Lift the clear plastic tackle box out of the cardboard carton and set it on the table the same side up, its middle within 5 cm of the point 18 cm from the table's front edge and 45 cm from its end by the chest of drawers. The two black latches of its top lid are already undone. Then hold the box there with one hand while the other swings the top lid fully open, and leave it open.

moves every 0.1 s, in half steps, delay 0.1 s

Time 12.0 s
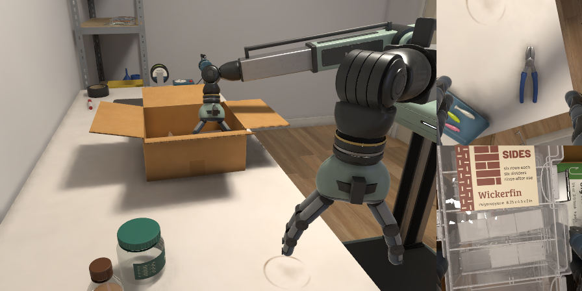C524 R495620519501593463402493479106t500436646i512555646m488563648e519559541 L543583347500600500598500480126t500575645i512426647m488426647e562524364

R494452512
R492424516
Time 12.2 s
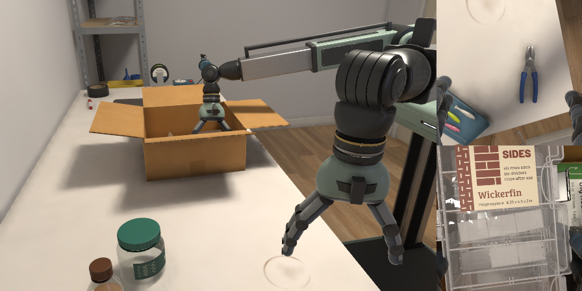C524 R495618519501593463402493479106t500436646i512555646m488563648e519557542 L543583347500600500598500480126t500575645i512426647m488426647e562524364

R492394516
R494370510
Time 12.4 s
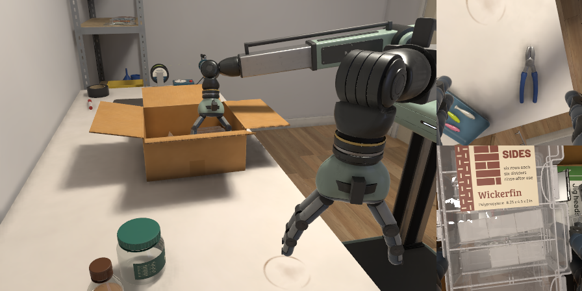C524 R494613520501593463402493479106t500436646i512555646m488563648e518551543 L543583347500600500598500480126t500575645i512426647m488426647e562524364

R498356504
R502350498
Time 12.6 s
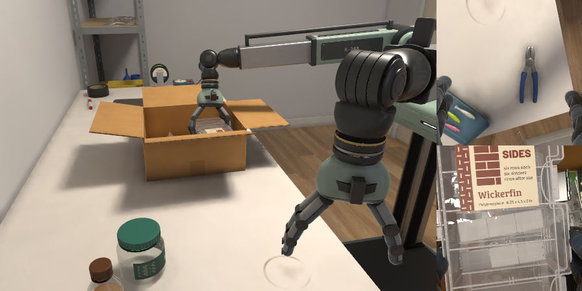C524 R494600521501593463402493479106t500436646i512555646m488563648e518542544 L543583347500600500598500480126t500575645i512426647m488426647e562524364

R508352482500504500500
R515362458500510500500
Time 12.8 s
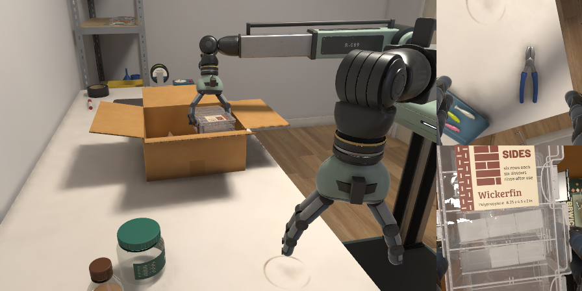C524 R494591521501593463402493479106t500436646i512555646m488563648e519532543 L543583347500600500598500480126t500575645i512426647m488426647e562524364

R525388424500516500500
R534420395502522500500
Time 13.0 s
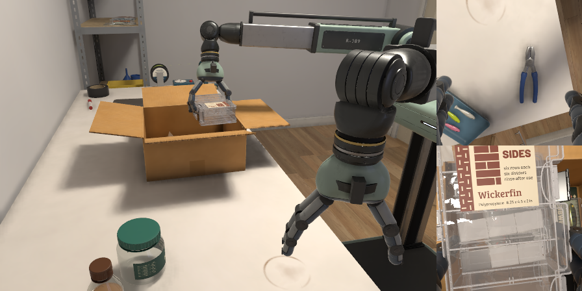C524 R495579516499593463402493483106t500436646i512555646m488563648e521524539 L543583347500600500598500480126t500575645i512426647m488426647e562524364

R540452373502526500500
R544476361502528500500
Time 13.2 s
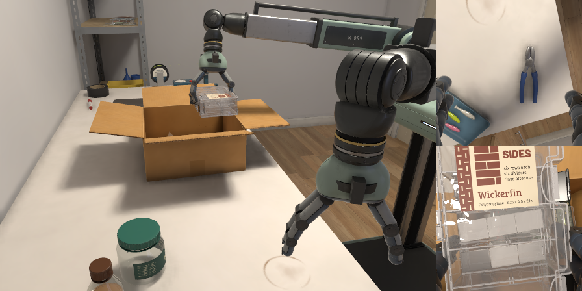C524 R497575509498593464401493488106t500436646i512555646m488563648e525520531 L543583347500600500598500480126t500575645i512426647m488426647e562524364

R546490357502530500500
R548496355502530500500
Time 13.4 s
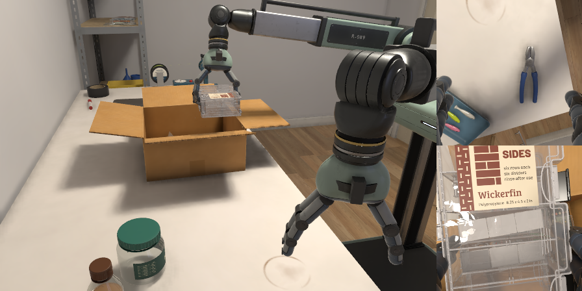C524 R501573498495593465400493496106t500436646i512555646m488563648e530519521 L543583347500600500598500480126t500575645i512426647m488426647e562524364

R548496355502530502500
R548498355502530502500
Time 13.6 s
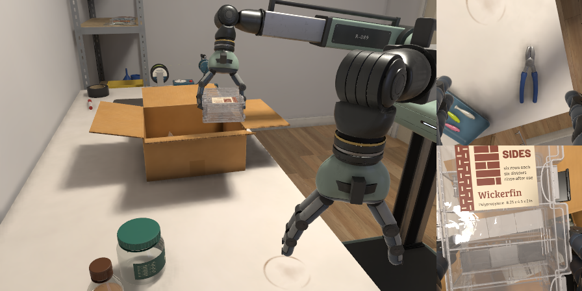C524 R504573487492594466400493504106t500436646i512555646m488563648e534519511 L543583347500600500598500480126t500575645i512426647m488426647e562524364

R548498353502530502500
R546498353502530500500
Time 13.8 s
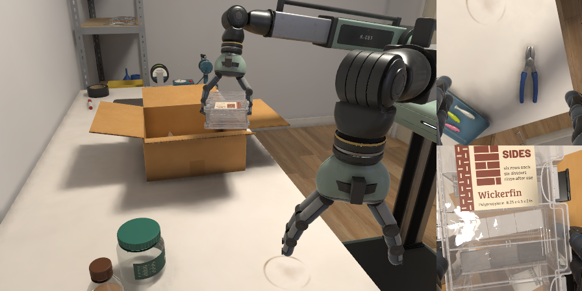C524 R507573476489594468401492512106t500436646i512555646m488563648e539519501 L543583347500600500598500480126t500575645i512426647m488426647e562524364

R546498355502530500500
R548498355504530500500
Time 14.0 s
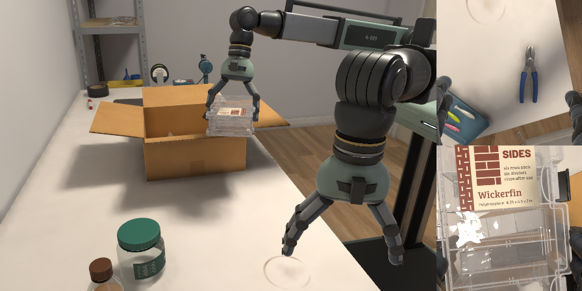C524 R512573461485594470403492522106t500436646i512555646m488563648e543519490 L543583347500600500598500480126t500575645i512426647m488426647e562524364

R548498355504530502500
R548498353502530502500
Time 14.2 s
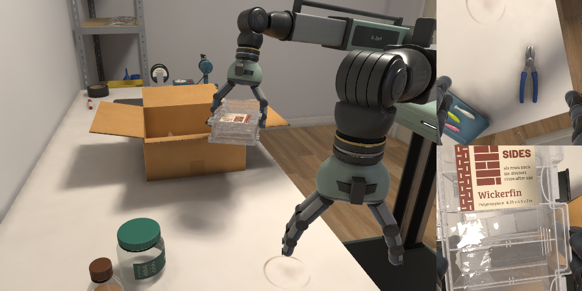C524 R515573450483595473405491530106t500436646i512555646m488563648e547519479 L543583347500600500598500480126t500575645i512426647m488426647e562524364

R546502355502530502500
R546510357502528500500
